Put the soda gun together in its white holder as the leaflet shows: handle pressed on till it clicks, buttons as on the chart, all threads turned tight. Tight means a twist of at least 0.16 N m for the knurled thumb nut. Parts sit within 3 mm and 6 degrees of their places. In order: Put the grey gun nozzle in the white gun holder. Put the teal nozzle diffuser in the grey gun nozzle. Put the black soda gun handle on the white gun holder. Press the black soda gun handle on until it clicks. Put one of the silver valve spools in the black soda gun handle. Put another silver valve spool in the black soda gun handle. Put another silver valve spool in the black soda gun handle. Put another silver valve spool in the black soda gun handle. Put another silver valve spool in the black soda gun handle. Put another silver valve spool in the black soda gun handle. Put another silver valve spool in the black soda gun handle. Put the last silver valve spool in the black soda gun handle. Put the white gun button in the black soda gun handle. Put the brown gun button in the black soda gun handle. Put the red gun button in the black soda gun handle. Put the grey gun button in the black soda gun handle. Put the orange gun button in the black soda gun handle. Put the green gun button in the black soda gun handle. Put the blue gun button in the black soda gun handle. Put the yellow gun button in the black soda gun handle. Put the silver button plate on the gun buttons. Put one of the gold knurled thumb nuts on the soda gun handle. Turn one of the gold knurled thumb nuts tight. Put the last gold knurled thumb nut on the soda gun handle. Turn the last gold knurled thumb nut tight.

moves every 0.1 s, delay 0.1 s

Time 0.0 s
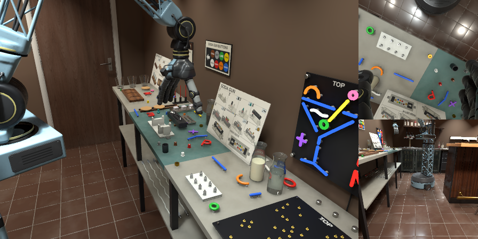C521 R502578493500600500428500569152t500408676i530590678m500590678r470590678e418441453

hold
B504500499
B515500497
B529500495
B543500493
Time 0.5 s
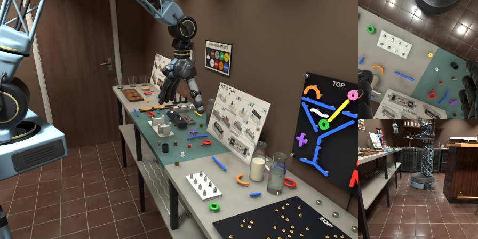C521 R506578496500600500428500570152t500408676i530590678m500590678r470590678e422441456

B554500491
B561499489
B563499488
B562499489
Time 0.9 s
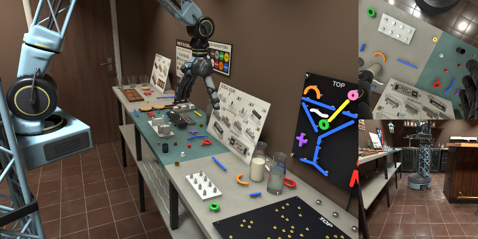C521 R525578509500600500430500572152t500408676i530590678m500590678r470590678e440441471

B557499491
B548500492
B536500495
B521500496
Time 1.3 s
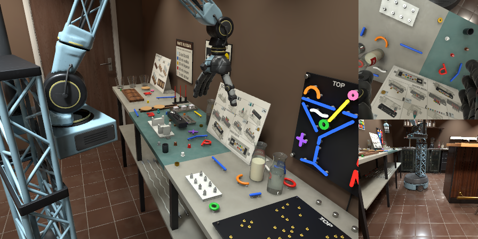C521 R542579520500600499432500573152t500408676i530590678m500590678r470590678e455441484

hold
hold
hold
hold
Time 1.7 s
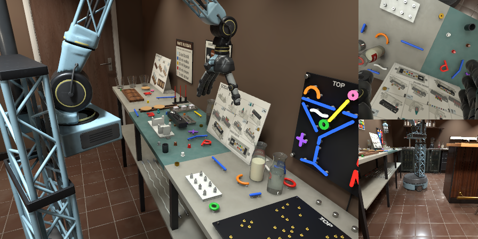C521 R543578520500600500432500574152t500408676i530590678m500590678r470590678e457441485

hold
hold
hold
Ri500505498r500505498
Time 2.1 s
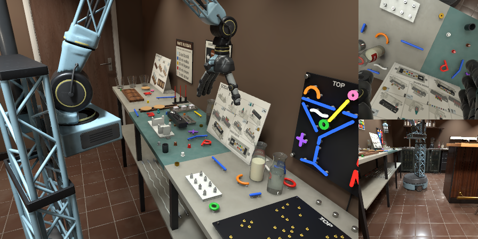C521 R543578520500600500432500574152t500408676i530590678m500590678r470590678e457441485

Ri500516492r500516492
Ri500522488r500522488
Ri500523486r500523486
Ri500516489r500516489
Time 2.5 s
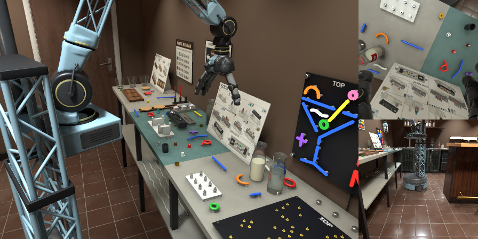C521 R543578520500600500432500574152t500407676i530611667m500590678r470611667e457441485

Ri500513490r500513490
Ri500509493r500509493
hold
R499500500t500502500m500499500
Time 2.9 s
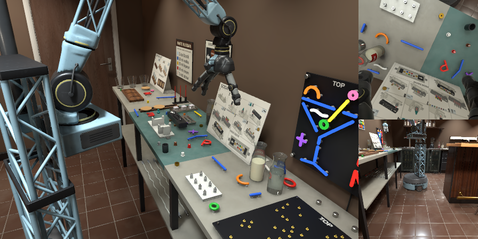C521 R543578520500600500432500574152t500407676i530625657m500590678r470625657e457441485

R493501503t500505500m500495500
R485503506500499500500t500508500m500492500
R477512510499498501500t500510500m500490500
R472523512499497501500t500510500m500490500
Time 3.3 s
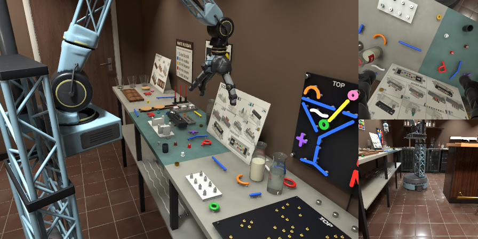C521 R536582523499600499431500572139t500417676i530625657m500580679r470625657e455440485

R466535515498496502500t500509499m500490499
R461542516498494502500t500507499m500490499
R458546518498493502500t500506500m500490500
R457546518498493502500t500506500m500490500
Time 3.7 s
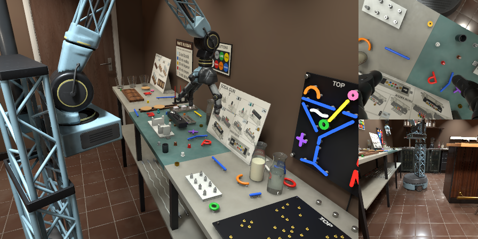C521 R522597529497600496426501567120t500425676i530625657m500569678r470625657e457442491

R457547518498493502500t500507500m500489500
R457547518498492503500t500508500m500488500
R457547518498492503500t500509500m500488500
R457546519498493502500t500509500m500488500
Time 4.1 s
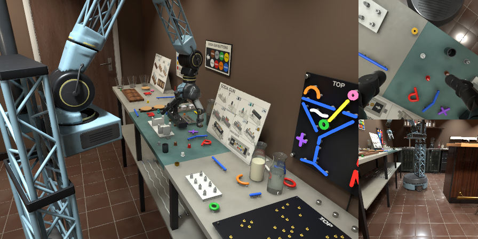C521 R505616536494600492419500559099t500433676i530625657m500555678r470625657e463448502

R457546519498493502500t500509500m500489496
R457545518498493502500t500509500m500489491
R463542515498495501500t500509500m500489486
R469537512499496501500t500509500m500490486e502523539
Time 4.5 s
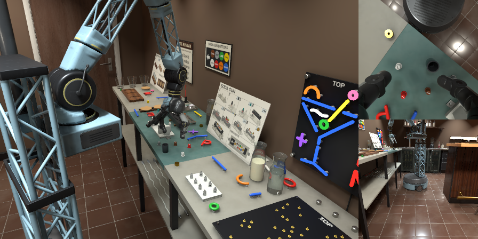C521 R488635543493599488414500551074t500443676i530625657m500540669r470625657e467458520

R478529509500497501500t500509499m500490491e502520531
R486523506500498500500t500510495m500496496e504516522
R493513503t500511490m500497499e504510511
R497505501t500511485m500497499e502504503
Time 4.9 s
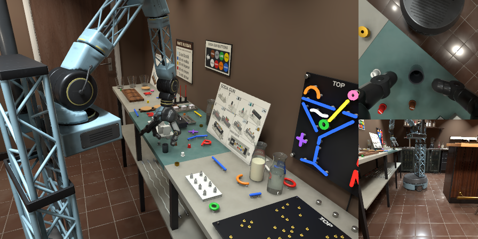C521 R481645545493599487413501549053t500455672i530625657m500532660r470625657e467465530

Rt500510486e500501499
Rt500510491m500498500
Rt500504500i500499500m500497499r500499500
Rt500503503i500497503m500487495r500497503
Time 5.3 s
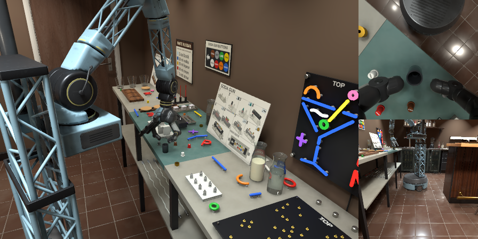C521 R481645545493599487413500549038t500467658i530624657m500529660r470624657e467465530

Rt500495501i500500499m500500501r500500499
Rt500499498m500503502
Rt500503497
Rt500510496i500501499m500494497r500501499
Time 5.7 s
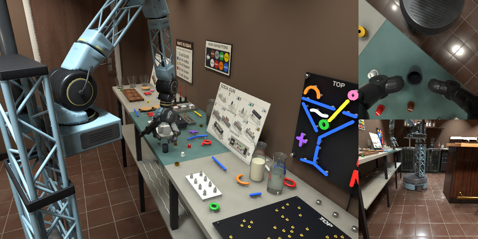C521 R481645545493599487413500549038t500466659i530620661m500527660r470620661e467465529

Rt500500499i500505496m500499499r500505496
Rt500501500i500503497m500502500r500503497
Ri500505496r500505496
Ri500505496r500505496
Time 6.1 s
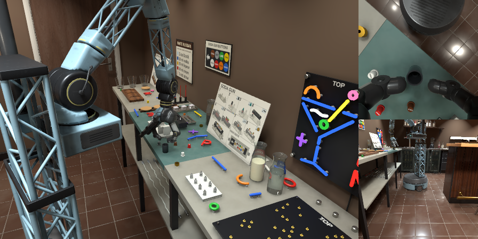C521 R481645545493599487413500549035t500469658i530620661m500527660r470620661e467465529

Ri500505496r500505496
R501503500
R503509500
R504513500
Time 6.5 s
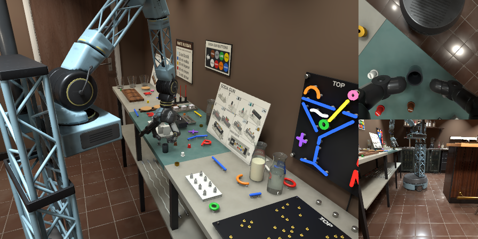C521 R481646545493599487413500549036t500469658i530624658m500528660r470624658e468466530

R503513500
R501510499i500502498r500502498
hold
R500501500
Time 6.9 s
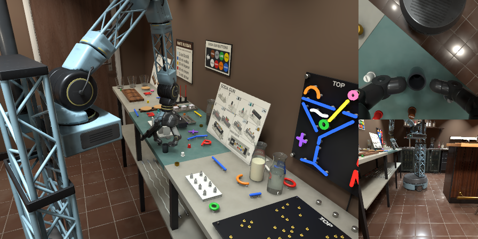C521 R482650545493599487413500549036t500469658i530623659m500528660r470623659e471470533

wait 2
Rt500503500i500502498m500497500r500502498
Rt500505500m500495500
hold
Rt500504500m500495500
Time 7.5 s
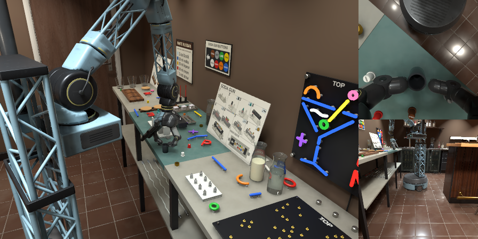C521 R482650545493599487413500549028t500473658i530622659m500524660r470622659e471469533

Rt500503500m500495500
Rt500498500
Rt500499499i500502498m500498499r500502498
Rt500501499i500499501m500496498r500499501
Ri500496503m500497498r500496503
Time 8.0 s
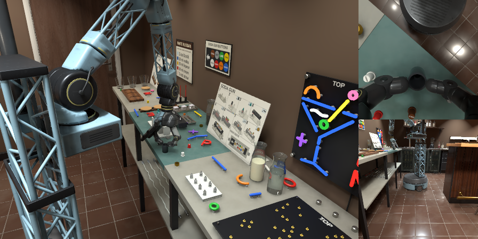C521 R482650545493599487413500549025t500473658i530621661m500521659r470621661e471469533

Rt500504499i500494504m500496499r500494504
Ri500494504r500494504
Ri500492506r500492506
Ri500492505r500492505
R500494500i500492505r500492505
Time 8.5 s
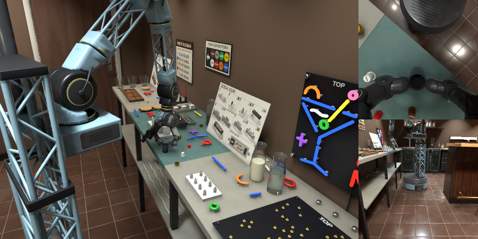C521 R482650545493599487413500549024t500474658i530613667m500521660r470613667e471469533

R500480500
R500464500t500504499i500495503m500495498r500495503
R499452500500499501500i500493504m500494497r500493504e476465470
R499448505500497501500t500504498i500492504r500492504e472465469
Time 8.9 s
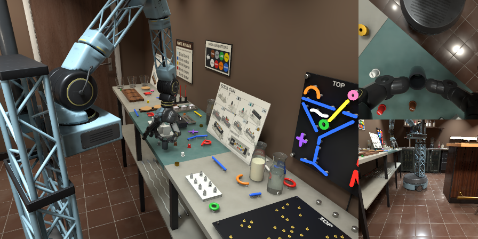C521 R482640545493599487413500549024t500474658i530605671m500521660r470605671e464459524

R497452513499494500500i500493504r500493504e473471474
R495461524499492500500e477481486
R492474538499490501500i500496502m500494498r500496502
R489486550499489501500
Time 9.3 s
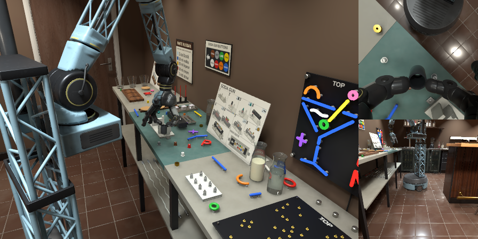C521 R480622552494599487409500541023t500474658i530597675m500521660r470597675e455451518

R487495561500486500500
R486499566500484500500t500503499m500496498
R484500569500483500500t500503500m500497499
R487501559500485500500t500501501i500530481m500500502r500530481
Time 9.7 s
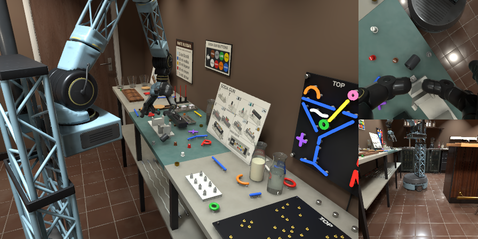C521 R475620577497599485402500521014t500478656i530595676m500515658r470595676e453457529

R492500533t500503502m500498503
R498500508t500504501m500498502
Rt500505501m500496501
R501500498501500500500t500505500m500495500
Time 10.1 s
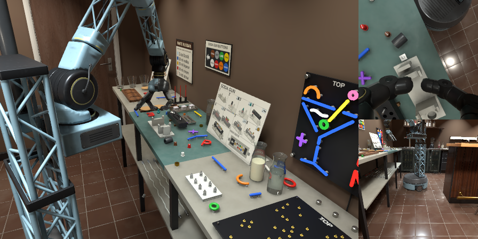C521 R472620589498599484401500511009t500481658i530623658m500513660r470623658e453459533

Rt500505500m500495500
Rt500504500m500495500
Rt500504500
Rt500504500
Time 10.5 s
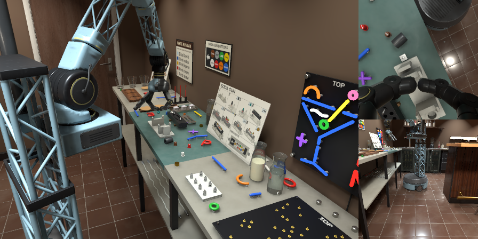C521 R472620589499599485401500511000t500486658i530624657m500508660r470624657e453459533

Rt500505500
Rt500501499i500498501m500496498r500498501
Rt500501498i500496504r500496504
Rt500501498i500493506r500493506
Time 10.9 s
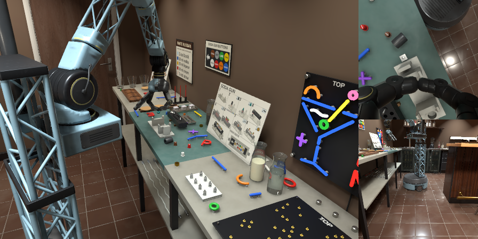C521 R472620589499599485401500511000t500488659i530623658m500508661r470623658e453459533

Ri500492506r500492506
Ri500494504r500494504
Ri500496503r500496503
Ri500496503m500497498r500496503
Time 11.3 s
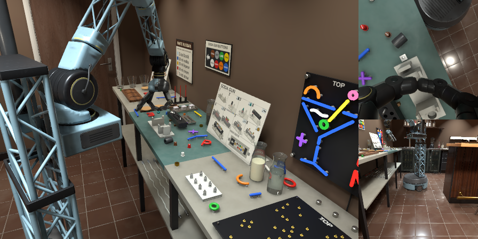C521 R472620589499599485401500511000t500488658i530615665m500507661r470615665e453459533

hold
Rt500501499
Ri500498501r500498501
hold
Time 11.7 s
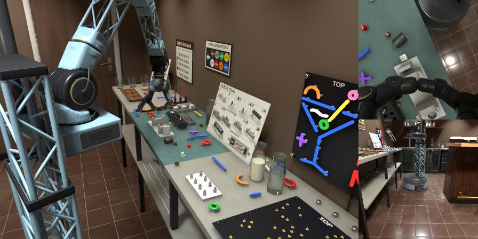C521 R472620589499599485401500511000t500487658i530611667m500507660r470611667e453459533

hold
R503500496501512501500t500501499m500498498
R506500491501525501500t500495500i500504497m500505500r500504497
R509500488502532501500t500486501i500511492m500516500r500511492
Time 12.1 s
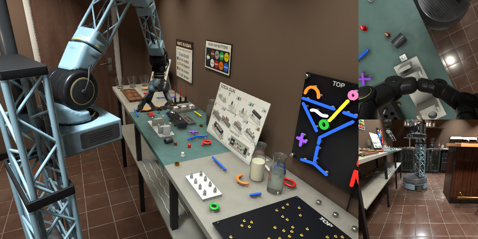C521 R473620588496599486402499521000t500487658i530610668m500507660r470610668e454458532

R508499489502532501500t500481501i500512491m500522500r500512491
R506499490502531502500t500484501i500510492r500510492
R506500491502531501500t500490501i500506495r500506495
R506500491502531501500
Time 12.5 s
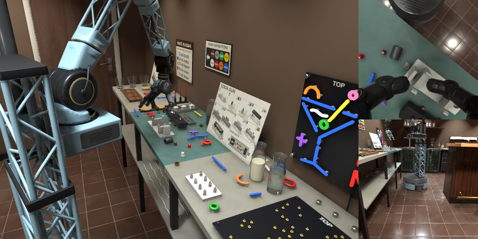C521 R476620584490599492422497562034t500470659i530623659m500528660r470623659e455457528

R505500492502531500500t500499500m500501500
R505500491502531500500t500500499
R505500492503531500500t500501499
R505500491503531500500
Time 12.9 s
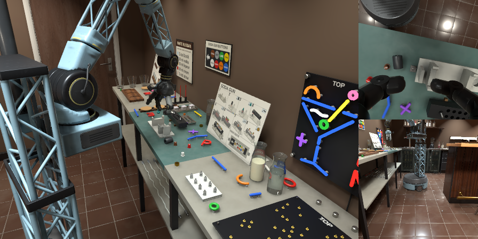C521 R478620581488599500457495590038t500468658i530625656m500530660r470625656e454454525

R505500492502531499500e491494496
R504500492502531499500e488494498
R504500493502530499500
R504500492501530499500
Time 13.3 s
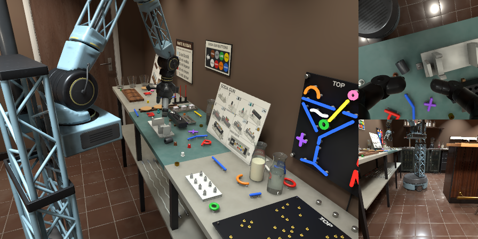C521 R480620578491599508501492600038t500468658i530625656m500530660r470625656e450452523

R504501492501531498500
R503502494501531498500
R503502494501531498500
R504503493501531498500
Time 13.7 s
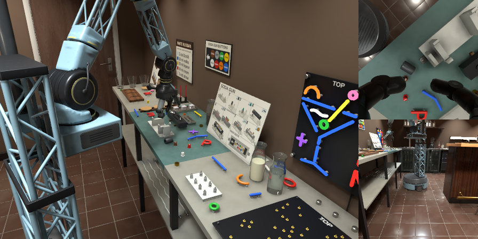C521 R481621575498599513544490589038t500468658i530625656m500530660r470625656e445451525

R503504493500531498500
R502504494500530497500
R502505495500530497500
R502506495500531497500
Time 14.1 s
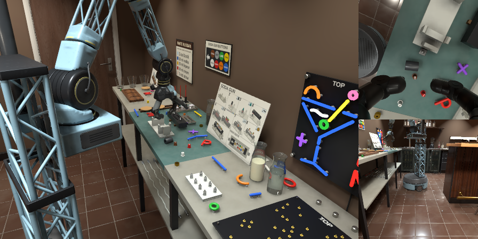C521 R483622572507599512578487561038t500468658i530625656m500530660r470625656e437451529

R503506496499531498500
R502507497499531498500
R502508497498531497500
R502509497498530497500e461519535
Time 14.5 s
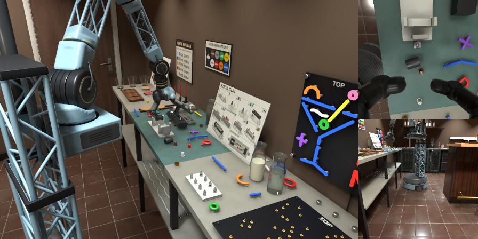C521 R484625570514599507597485520038t500468658i530625656m500530660r470625656e426455539

R501509498498530498500
R501511498498531498500
R502512498497531498500
R501512499497531498500
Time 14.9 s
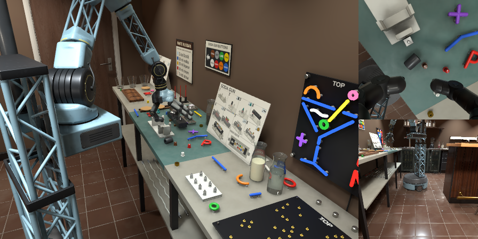C521 R485629569517598498596482477038t500468658i530625656m500530660r470625656e411465553

R501515500498529499500
R501527500499518499500
R501538499
R500537499
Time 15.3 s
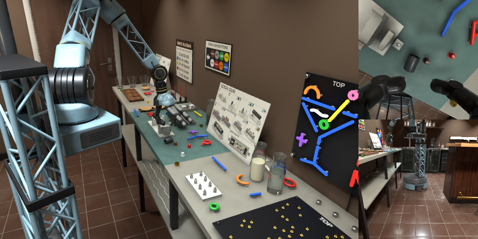C521 R486637569517598489582480447038t500468658i530625656m500530660r470625656e408478565

R500527499e514516512
R499514499e507509506
R499505500500500500500e504503501
R500500500e502499499
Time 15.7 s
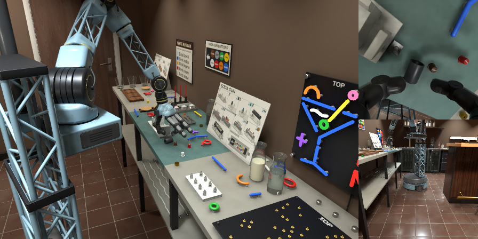C521 R486647569517598489583480447038t500468658i530625656m500530660r470625656e412482568

Re501499499
hold
hold
R500501500
R500503499
